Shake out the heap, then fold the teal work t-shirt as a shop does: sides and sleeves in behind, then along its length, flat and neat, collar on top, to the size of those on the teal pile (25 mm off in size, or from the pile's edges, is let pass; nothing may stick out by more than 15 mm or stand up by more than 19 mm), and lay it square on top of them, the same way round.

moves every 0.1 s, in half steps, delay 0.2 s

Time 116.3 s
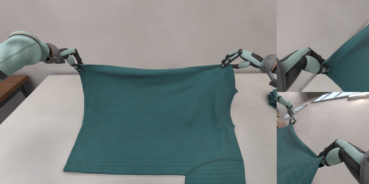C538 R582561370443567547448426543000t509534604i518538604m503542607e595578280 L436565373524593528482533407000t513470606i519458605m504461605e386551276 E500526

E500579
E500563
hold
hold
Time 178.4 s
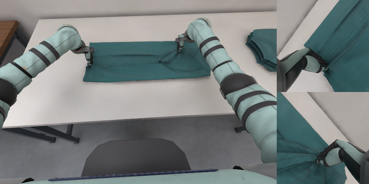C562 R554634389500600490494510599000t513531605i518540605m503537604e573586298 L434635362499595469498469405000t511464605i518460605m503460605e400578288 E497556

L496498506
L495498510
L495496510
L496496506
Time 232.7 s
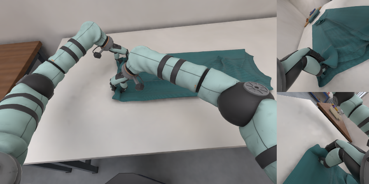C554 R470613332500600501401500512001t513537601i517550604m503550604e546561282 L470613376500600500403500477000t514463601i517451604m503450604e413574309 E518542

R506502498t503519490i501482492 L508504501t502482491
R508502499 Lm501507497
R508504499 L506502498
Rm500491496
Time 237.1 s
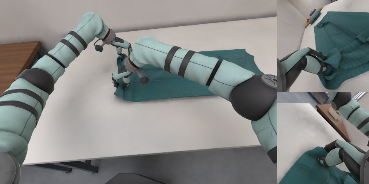C554 R473606331500600500401500512000t514536602i519549604m504549605e551557283 L473605376500600500403500477000t517463602i526452605m503451606e414570310 E518542

R484504493 L484510495
R488504495t502520490 L488512495500500500500
R490502495 L490512495
R494500496 L494508496
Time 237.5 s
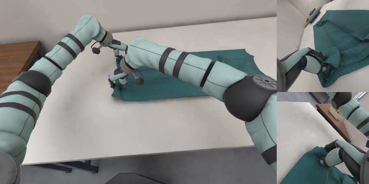C554 R469607331501600500401501512000t514536602i519549604m504549605e547557282 L469608375499600500403500477000t517463602i526452605m503451606e412572308 E518542

R496498496 L498502498
hold
hold
hold
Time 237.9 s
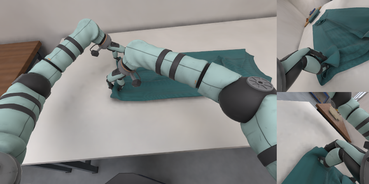C554 R467608331501600500401501512000t514537602i519549605m504549605e545557282 L468610375500600500403500477000t517463602i526452605m503451606e411572308 E518542

hold
Lt499483491i491513494m501508496
Lt497499499i492503498m501499499
Lt497515502i494491500m501491500
Lt499519502i498489500m501488500
Lt499521502i499487500m500489500
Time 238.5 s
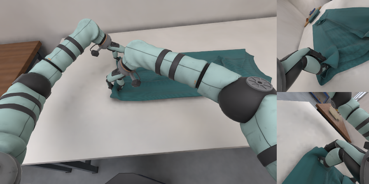C554 R467608331501600500401501512000t514537602i519549605m504549605e545557282 L468610375500600500403500477000t514463602i520451605m503451605e411572308 E518542

Lt499510501i500493500m500495500
Li500498500
Lt500499500
hold
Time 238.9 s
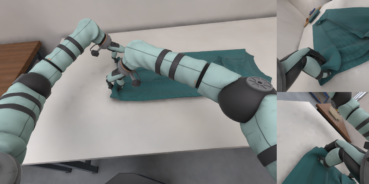C554 R467608331501600500401501512000t514537602i519549605m504549605e545557282 L468610375500600500403500477032t513483604i518439605m503439605e411572308 E518542

hold
L494494494500500498500t500501500i500499500m500499500
L486492493502500494500t500506500i500494500m500494500
L481486491505500490500
L477480489505500486500
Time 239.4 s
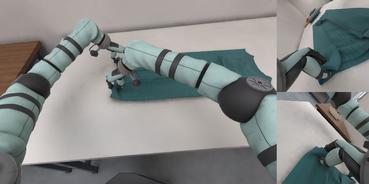C554 R467608331501600500401501512000t514537602i519549605m504549605e545557282 L467610375501600500403501477031t513482605i518439605m503439605e411572307 E518542

L479476489505500482500
L483474489505500480500
L489476491505500484500
L493480492503500488500
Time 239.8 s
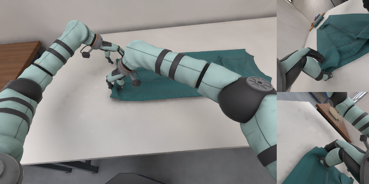C554 R467608331501600500401501512000t514537602i519549605m504549605e545557282 L462606374512599504404513477042t512488604i518433605m503433605e405574304 E518542

L496488494
hold
hold
L508498499
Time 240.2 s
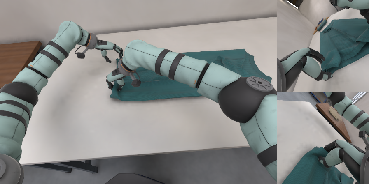C554 R468608331501600500401501512000t514537602i519549605m504549605e545557282 L461603373520598505405520477042t512488604i518433605m503433605e402575301 E518542

L514500501500500504500
L518502503497500508500
L524504506497500510500
L526504506497500510500
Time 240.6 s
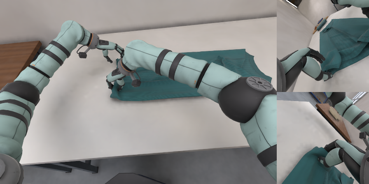C554 R468608331501600500401501512000t514537602i519549605m504549605e545557282 L463604374517598504404517477042t512488604i518433605m503433605e404574303 E518542

L524504504497500510500
L520502503499500508500
L516500501500500504500
L508498499500500502500
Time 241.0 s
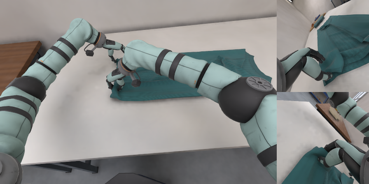C554 R467608331501600500401501512000t514537602i519549605m504549605e545557282 L468606375510599502403510477042t512488604i518433605m503433605e408573306 E518542

hold
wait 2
L500500498
L500504498
L502504498
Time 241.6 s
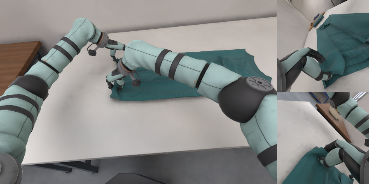C554 R467608331501600500401501512000t514537602i519549605m504549605e545557282 L468606375509600502403509477042t512488604i518433605m503433605e409573306 E518542

L502504496
L500506496
L500506496
L500504498500500502500
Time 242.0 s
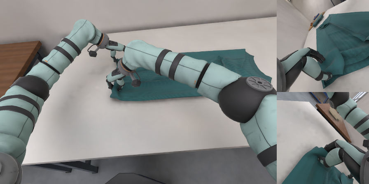C554 R467608331501600500401501512000t514537602i519549605m504549605e545557282 L469608375509600502403509477042t512488604i518433605m503433605e409574306 E518542

L500504498
L502504496
L502504496
L500504498
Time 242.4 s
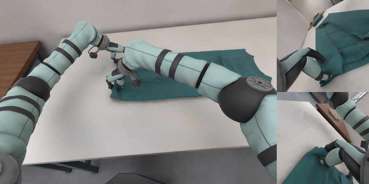C554 R467608331501600500401501512000t514537602i519549605m504549605e545557282 L468610375508600502403509477042t512488604i518433605m503433605e410575306 E518542

L500504498
L500504496
L500504496
hold
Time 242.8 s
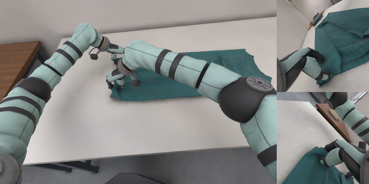C554 R467608331501600500401501512000t514537602i519549605m504549605e545557282 L468612375508600502403509477042t513488604i518433605m503433605e410575306 E518542

hold
L502496498t501501500
hold
hold
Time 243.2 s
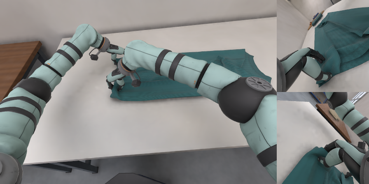C554 R467608331501600500401501512000t514537602i519549605m504549605e545557282 L468612375508600502403508477042t512488604i518433605m503433605e410575306 E518542

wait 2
Li500501500
L500500498
hold
L502502496
hold
Lt501501501
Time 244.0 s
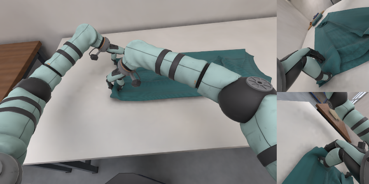C554 R467608331501600500401501512000t514537602i519549605m504549605e545557282 L468612375508600502403509477042t512488604i518434605m503433605e410576306 E518542

L500504498
L502504498t501496500i500503500m500501500
Lt501487498i500509499m500504499
L502504498t502476494i500515497m500508498
L504502498t503471491i499519495m500511497
L504500498t502476492i499516496m500511498
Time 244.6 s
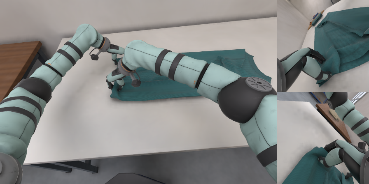C554 R467608331501600500401501512000t514537602i519549605m504549605e545557282 L468613375508600502403508477027t513478603i518441604m504437604e411576306 E518542

L502500498t501489497i500510498
L502500498t500496500i500507499m500504501
L502502498t500499501i500505499
L504504498t500501501i500503500m500501501
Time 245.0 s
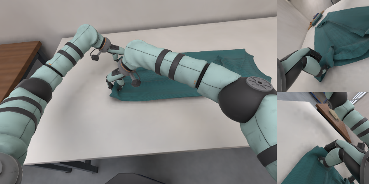C554 R467608331501600500401501512000t514537602i519549605m504549605e545557282 L469613375508600502403509477005t514465600i517448603m504446603e411576306 E518542

Lt499503502
Lt499504502i500501501m500500501
Lt499504502i500500501
Li500499501m500499501
Lt500504501i500496501m500497501
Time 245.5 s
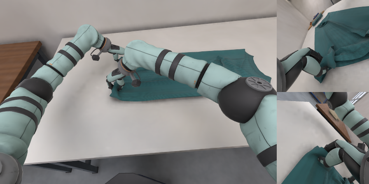C554 R467608331501600500401501512000t514537602i519549605m504549605e545557283 L469613376509600503403509477009t513470603i517450604m504448604e411576306 E518542

L502506498t500507501i500494501m500496501
L502504498t500508501m500496501
Lt500508501i501494501m500496501
Lt500508501i501495501
Li501495501m500497501
Lt500507501
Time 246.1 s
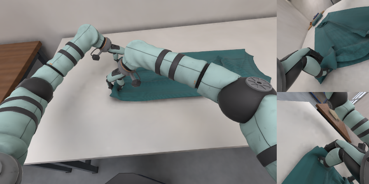C554 R467608331501600500401501512000t514537602i519549605m504549605e545557283 L470613376509600503403509477016t513474604i517446605m504445604e411576307 E518542

Lt500507502i500496501
hold
Lt500507501m500499501
Lt500507501
L500506498498500500500i500499500
hold
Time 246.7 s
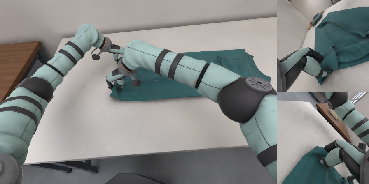C554 R467608331501600500401501512000t514537602i519549605m504549605e545557283 L470612376508600503403509477023t513478604i518442606m504442605e411576307 E518542

Li501500500
Lt500497499i500504499m500502499
Lt501485496i499511497m500506498
L502506498t502475491i499517494m500509497
Lt503475490i499517494m500509497
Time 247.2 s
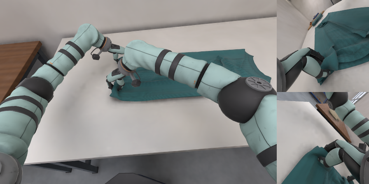C554 R467608331501600500401501512000t514537602i519549605m504549605e545557283 L470612376508600502403509477022t513477604i518444605m504443605e412576307 E518542

L502502496t502481492i500513495m500507498
L502502496i499513495
L502504498t502481491i499514495m500506498
L504504498t502480491i499515495m500507498
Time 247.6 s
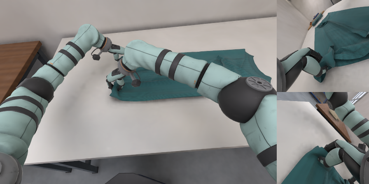C554 R467608331501600500401501512000t514537602i519549605m504549605e545557282 L470613376509600502403509477004t513466602i518450603m504450603e412576307 E518542

hold
Lt503479490i501516494m501507498
L502506498t503478489i500516493m501508497
Li499517493
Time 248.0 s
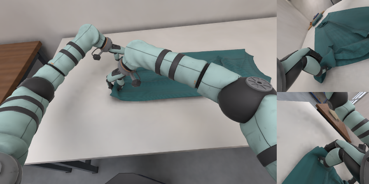C554 R467608331501600500401501512000t514537602i519549605m504549605e545557283 L470613376509600502403509477004t513467602i517451604m503451604e412576307 E518542

L504506496t502477489
hold
L502504498
hold
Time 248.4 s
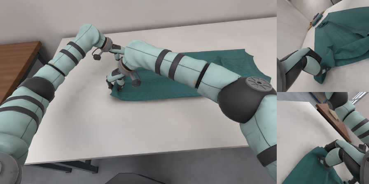C554 R467608331501600500401501512000t514537602i519549605m504549605e545557283 L471613376509600502403509477003t512468603i514452604m504452603e413576307 E518542

Lm500507497
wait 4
L502500498
L502494498
L502486498i503517493
L502478498t504476488
L500474496
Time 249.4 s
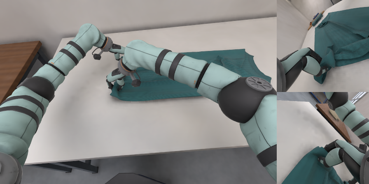C554 R467608331501600500401501512000t514537602i519549605m504549605e545557282 L471612376508600501403509477003t512468603i514452604m503453604e412575307 E518542

L500476496m501507497
L500480498
L502484498
Lt505475488
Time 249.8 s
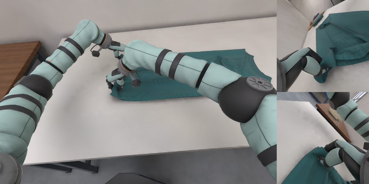C554 R467607331501600500401501512000t514537602i519549605m504549605e545557282 L471608376509600502403509477003t511468603i514452604m504453604e412573307 E518542

hold
Li503517492
Li503518492m500508497
hold
hold
hold
Lm500508496
Lt504474487
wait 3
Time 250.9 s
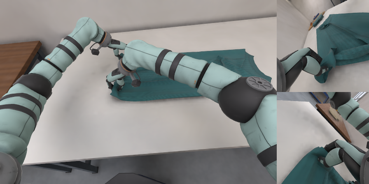C554 R467608331501600500401501512000t514537602i519549605m504549605e545557282 L471607376508600502403509477002t512467603i514452605m504453604e412573307 E518542

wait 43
R504498496500500496500 L500498496
R506502498500500494500 L498502496
R506506500499500490500 L498508496
R508508501499500486500 L498512496502500500500
R508504499501500488500i498482493m500491496 L498508496
